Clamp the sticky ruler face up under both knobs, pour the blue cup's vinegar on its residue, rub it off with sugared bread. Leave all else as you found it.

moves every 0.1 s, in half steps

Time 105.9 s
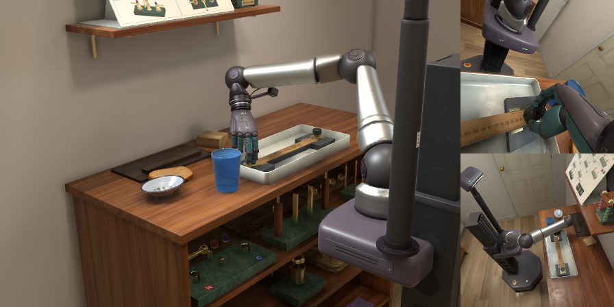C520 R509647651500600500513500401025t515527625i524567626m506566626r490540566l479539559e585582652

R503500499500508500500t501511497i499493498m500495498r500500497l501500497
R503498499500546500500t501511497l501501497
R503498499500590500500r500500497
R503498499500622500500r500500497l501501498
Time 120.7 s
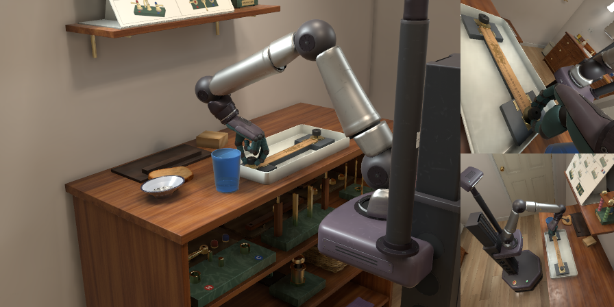C520 R510647647500600500598500478020t510530623i524565625m506565625r490540557l479540552e548557607

Ri498491497r500501499l500501499
Rt510519494r500502499
Rt511519494l500501499
R503498499500502500500t509515496i498493498m500493497
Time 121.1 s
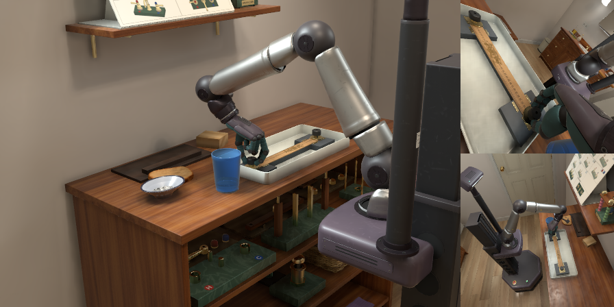C520 R510647647500600500597500474019t510530623i525565625m506564625r490542556l478541551e548557607

Rt503506499i499497499m500497499r500499500
Rt500499500i500501500m500501500l500499501
Rt500497500i500503500m500503500
Rt500495500i500505500m500505500
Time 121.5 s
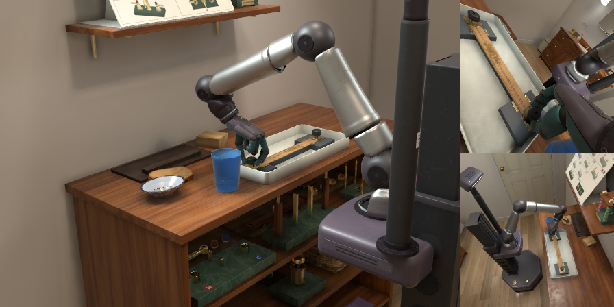C520 R510647646500600500597500474022t510528624i525566625m506565625r490541556l478541551e548557607

R502498501t503487500i500512500m500512500r500500503l500500502
Rt504489500i499510500r500499504l501499503
Rr500499507
Rt503498500l501499505
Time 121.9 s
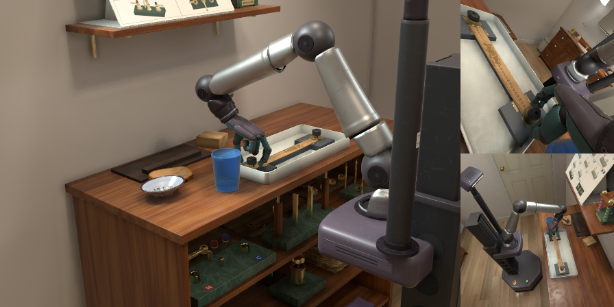C520 R510647647500600500596500473046t513517624i524577625m506577625r490540560l478540554e548557607

Rr500500504
Rt501500501r500500502l500499504
Rr500500502l500500502
R503496499
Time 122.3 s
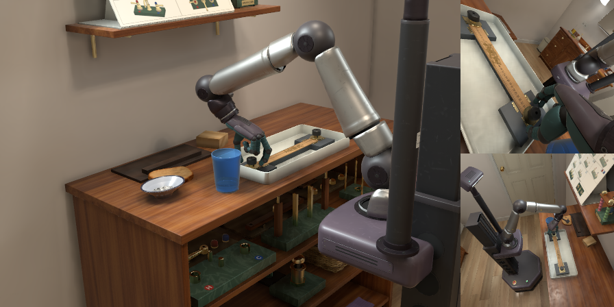C520 R510647647500600500596500473047t515516624i524578625m506578625r490540565l479539559e548557607

R503482499
R503468499
R503470499e503492486
Re490496476
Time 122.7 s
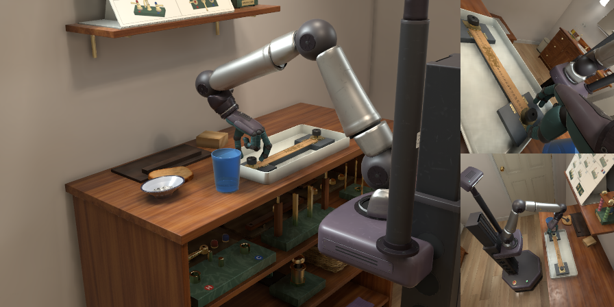C520 R510643646500600500596500473047t515516625i524578625m506578625r490540566l479539559e549556606

Re477500467
Re472504463
Re472506460
Re470508459
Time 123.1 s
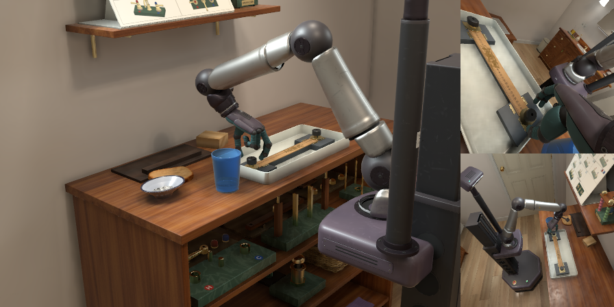C520 R510642646500600500596500473047t515516625i524578625m506578625r490540566l479539559e544556600

Re470508459
R502496501t500497500i500502500m500502500e469510461
R501480498505486498500t500485500i500514500m500514500e484500458
R499456493512468495500t501474499i500525500m500526500
